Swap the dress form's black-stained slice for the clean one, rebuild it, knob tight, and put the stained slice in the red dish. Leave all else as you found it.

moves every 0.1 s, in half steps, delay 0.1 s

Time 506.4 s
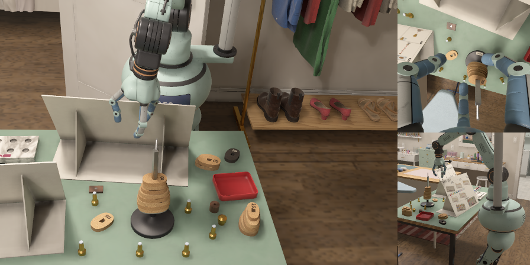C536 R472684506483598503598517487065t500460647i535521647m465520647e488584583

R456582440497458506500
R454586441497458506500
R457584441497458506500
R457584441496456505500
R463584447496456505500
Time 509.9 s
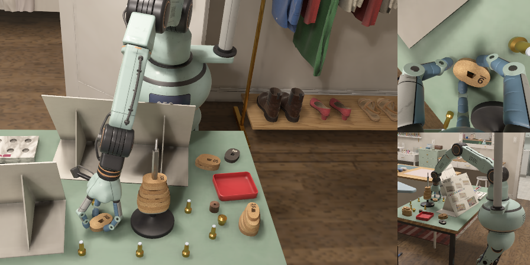C536 R453745480480597484574526562045t500473645i529514646m471514646e477624553

hold
hold
R500486500
R500470500
R500450500
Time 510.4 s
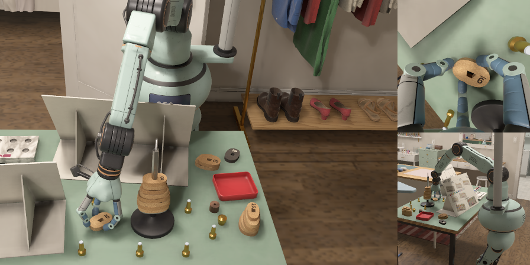C536 R453743480480597483574526562044t500474645i529514646m471513646e477623553

R501434502
R503424501
R503420501
R508416502500508500500
R514410504502518499500
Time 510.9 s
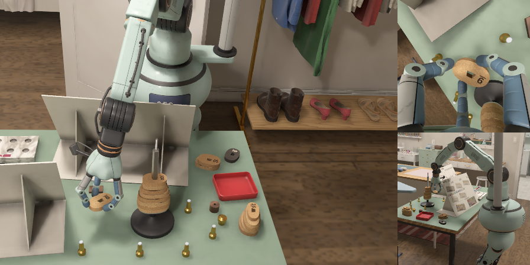C536 R453726480480596483574526562044t500474645i529514646m471513646e478612559

R520404503502524499500
R520400503500526500500
R520398503500524500500
R520398503502524499500
R522396504502526499500
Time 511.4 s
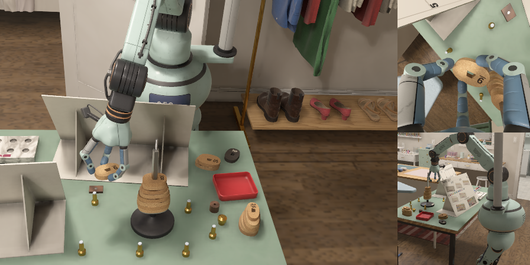C536 R458697482477596488586526543044t500474645i529514646m471513646e483600567

R525400505502528499500
R535410506502530499500
R547426507502530499500
R557446508501526502500
R567464511501520502500
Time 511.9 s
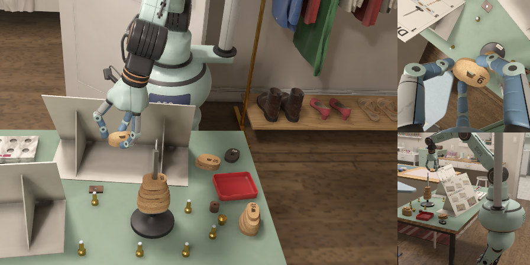C536 R467673483475597495595526519044t500474645i529514646m471513646e487594572

R573482513502518499500
R570494512502518499500
R555502509500514500500
R537504505500508500500
R518502504
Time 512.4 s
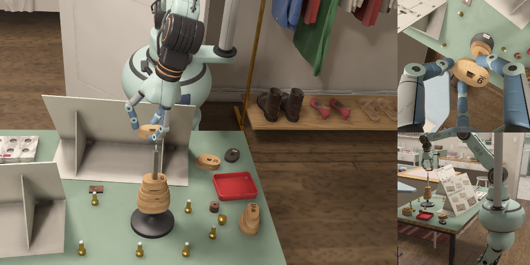C536 R483670486473596499596527505044t500474645i529514646m471513646e495592573

hold
hold
R500512500
R502524499
R502534499
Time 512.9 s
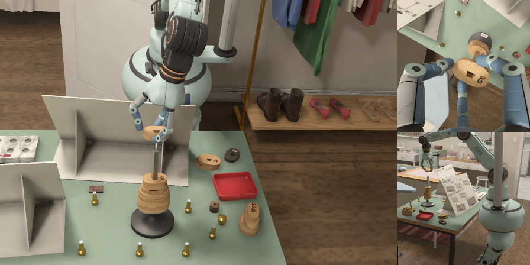C536 R486672487474596499596526504044t500474645i529514646m471513646e496593573

R502540499
R500542500
R500540500499500498500
R500536500499500494500
R499534498501500488500
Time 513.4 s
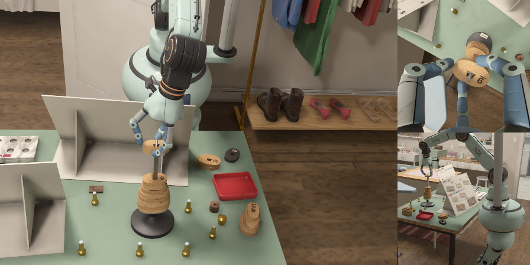C536 R486682487475597499597525504044t500474645i529514646m471513646e496595571

R496528500501500477500
R495524498501500468500
R493520499500500462500
R495520498501500461500
R495520498501500461500t500496501i497502501m503503501
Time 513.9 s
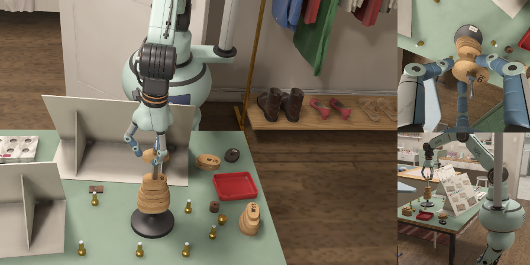C536 R486690487500600500600500504044t500474645i529514646m472513646e490597569

R495522498501500459500i496502501
R494522501501500459500i495502501
R495522498500500462500i494501500m504501500
R497528499499500473500i493501499
R497534499499500485500m505500499
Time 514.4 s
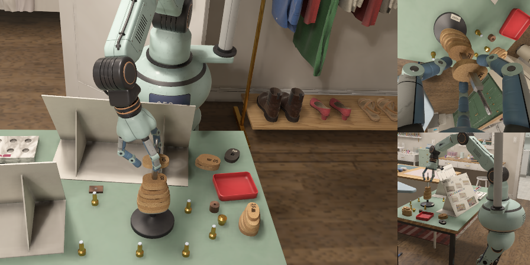C536 R485695487535594501594465504048t500470646i530516648m472516647e479602566

R500542500i492500498
R502546499500500500500i492500498m506499498
R502544499i491499498
R499534498t500493500i497503498m500502498
R499518498t500489500i501506498m495505499
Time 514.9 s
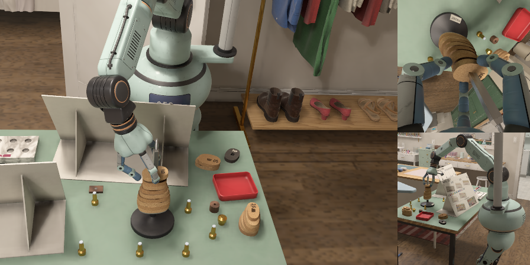C536 R485706487538592502592462504048t500470646i529516648m472516647e477607562

Ri502506498m494506499
Ri503505499m494504500
Rm496501500
Ri502502500
Ri502499501m499499501
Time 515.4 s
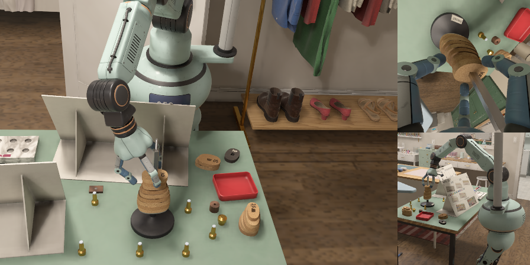C536 R485708487538592501592462504065t500459646i533523646m465521646e477608561

Ri502498501
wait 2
R490494499
R476486497
R461470499
R451456502500504500500
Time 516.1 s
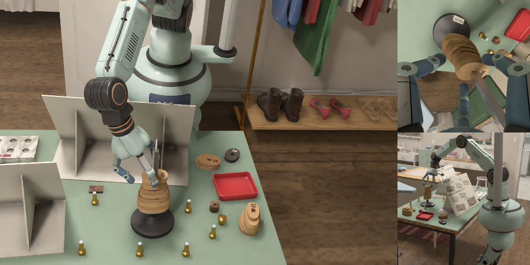C536 R483706486538592501592462504066t500459646i535521647m465521647e476608562

R463446515501520502500
R483440532502538504500t500495500i504502500m496502499
R506430549501554506500
R522426561502562508500m496502500
R531424570504566507500i502501500
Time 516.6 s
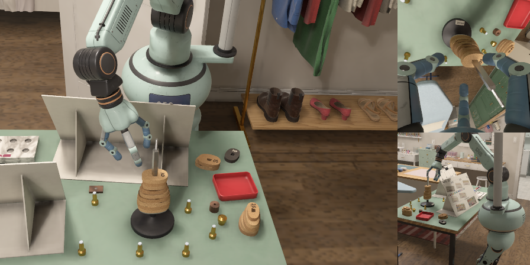C536 R476691492535593492591464479072t500456646i537522647m462522646e475594573

R534426572506570506500
R542434577507572505500i501500500
R552446579507574505500
R561462579509576504500
R568478579511578503500
